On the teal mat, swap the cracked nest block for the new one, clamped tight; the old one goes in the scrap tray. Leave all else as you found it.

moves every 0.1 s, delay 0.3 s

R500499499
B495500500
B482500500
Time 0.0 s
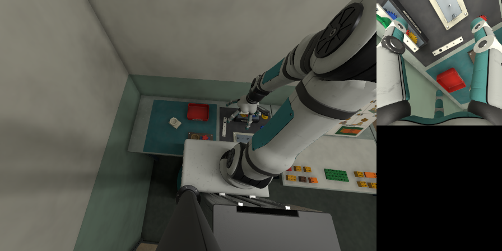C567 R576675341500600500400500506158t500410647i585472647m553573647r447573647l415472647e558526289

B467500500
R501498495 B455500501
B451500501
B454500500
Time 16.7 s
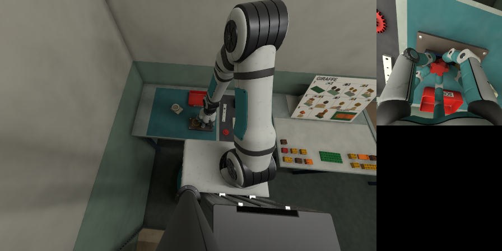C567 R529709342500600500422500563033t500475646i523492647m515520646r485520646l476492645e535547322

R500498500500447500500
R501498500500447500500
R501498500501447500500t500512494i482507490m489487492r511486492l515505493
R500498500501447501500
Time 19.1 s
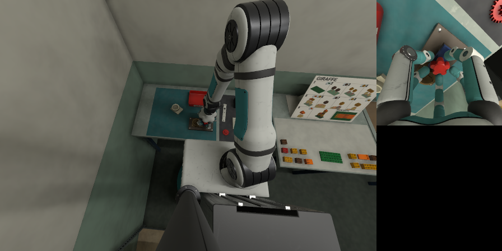C567 R529709342500600500452500412044t500471646i528491646m518524646r482524646l472491645e535546322

R500499499500551500500
R500499499500551500500
R501499499500551500500
R501499499500551500500
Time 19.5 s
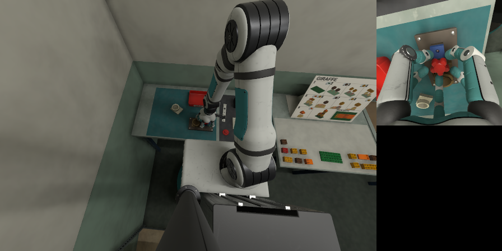C567 R529709342500600500404500472046t500469647i530490647m518525646r481525646l471490646e535546322

R501499499500551500500
R501499499500551500500
R501499499500551500500
R501500499500551500500
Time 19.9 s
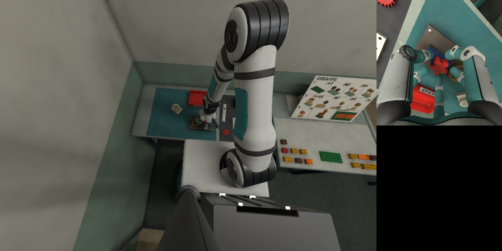C567 R529709342500600500412500547046t500469647i530490647m518525646r481525646l470490646e535546321

R500500499500551500500
R500499499500551500500
R501499499501550500500
R501499499501550500500
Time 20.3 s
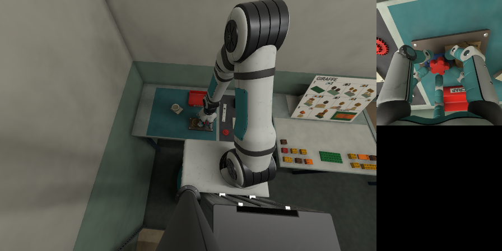C567 R529709342500600500470500595046t500469647i530490647m518525646r481525646l470490646e535546322

R501499499500551500500
R501499499500551500500
R501499499500551500500
R501499499500551501500
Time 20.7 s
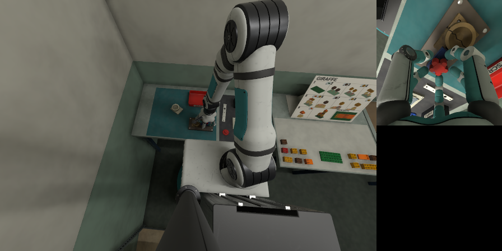C567 R529709342500600500544500590046t500469647i530490647m518525646r481525646l470490646e535546321

R501499500501551500500
R501499499500551500500
R500499499500553500500
R501500499500553500500
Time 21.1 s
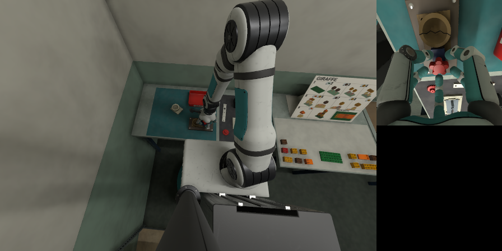C567 R529709342500600500594500533046t500469647i530490647m518525646r481525646l470490646e535546322

R501500499500552500500
R501499499500537500500
R501499499501516500500
hold
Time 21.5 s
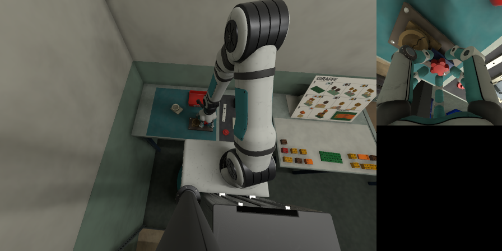C567 R529709342500600500591500458046t500469647i530490647m518525646r481525646l470490646e535547322

R500499499
Rt500501500i499500500
R501499499500498500500t500504500i496501500m498497500r502497500l503501500
R501499499500497500500t500507500i493502500m496494500r504495500l507502500
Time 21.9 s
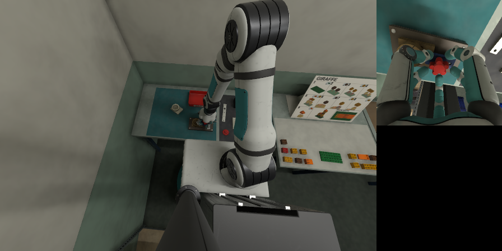C567 R529709342500600500571500430046t500469647i530490647m518525646r481525646l470490646e535546322

Rt500505500i495502500m494492500r506492500l510503500
R501499499500498500500t500505500i495502500m497496500r503497500l504502500
R501499499500494500500t500505500i495502500m497496500r503496500l505502500
R501499500500489500500t500502499i496501499m498497499r502498499l503501499
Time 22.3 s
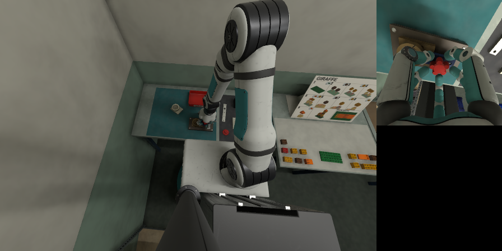C567 R529709342500600500573500432040t500472647i527491647m517523647r483523646l473491646e535546321

R501500500500476500500t500507497i490503495m493490495r506491495l511504495
R501500499500460500500t500512494i483505490m489484490r511485490l518506490
R500499499500450500500t500509495i487504493m492487492r509488493l515505492
R500498499500448500500t500510495i486505492m490487491r510487492l516506491
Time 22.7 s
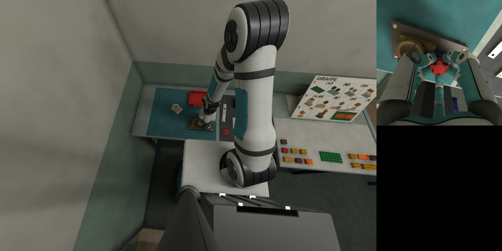C567 R529709342500600500579500439029t500478647i522493647m513519647r486519647l479493647e535546321

R501498500500448501500t500512494i483506490m488484489r511485490l519506489
R501498500500448501500t500513493i482506489m488483488r511484489l520506488
R501498500500446500500
R500498499500447500500
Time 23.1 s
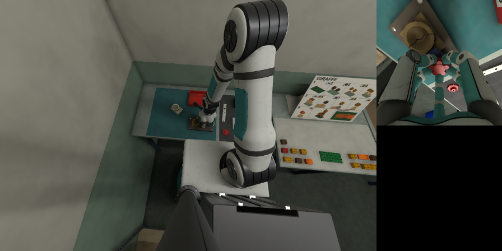C567 R529709342501600500600499502025t500479645i519494645m512516646r488517645l480494646e535547321

R500498499500448500500
R501498499500448500500
R501498499500448501500
R501498499500448501500
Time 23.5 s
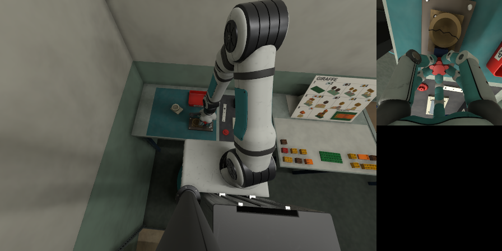C567 R529709342500600500569500572024t500480645i519494645m512516646r488516645l481494646e535547322

R501498499500446500500
R500498499500447500500
R500498500500448500500
R501498500500448500500
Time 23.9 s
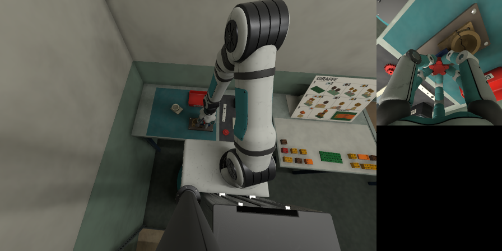C567 R529709342500600500498500600024t500480645i519493645m512516646r488516645l481494646e535547322

R501498499500448500500
R501498499500448500500
R501498500500447500500
R501498500500447501500
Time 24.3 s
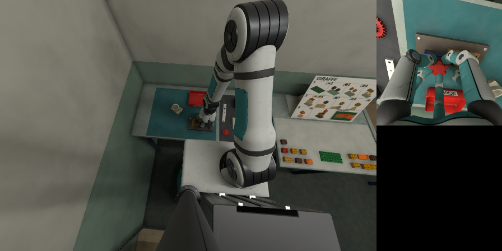C567 R529709342500600500427500569024t500480645i519493645m512516646r488516645l481494646e535547322

R501498500500448501500
R501498500500447500500
R500498500500447500500i483506490m487484488l520506488
R501498499500448500500
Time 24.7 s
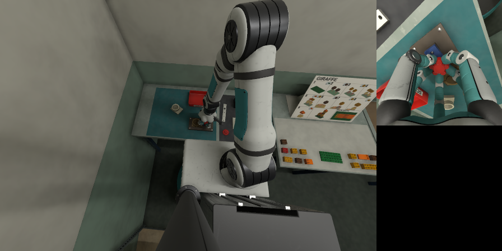C567 R529709342500600500400500498024t500480645i519493645m512516646r488516645l481494646e535546322

R501498500501448500500
R500498500500447500500
R501498500500447500500
R501498500500458501500
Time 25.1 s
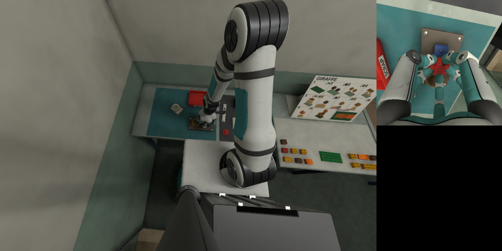C567 R529709342500600499431500427024t500480645i519494645m512516646r488516645l481494646e535547322

R501498500500479501500
R501498500500494500500
hold
hold
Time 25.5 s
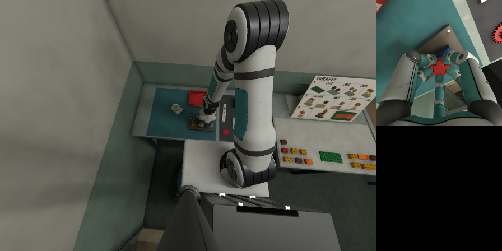C567 R529709342500600500498500400024t500480645i519494645m512516646r488516645l481494646e535546322

hold
R500498500501500500500t500507496i490503495m492491494r506491495l512503494
R500498500501499500500t500501500i499500500m499499500r501499500l501500500
Rt500499500i501500500m500501500r499500500l499500500
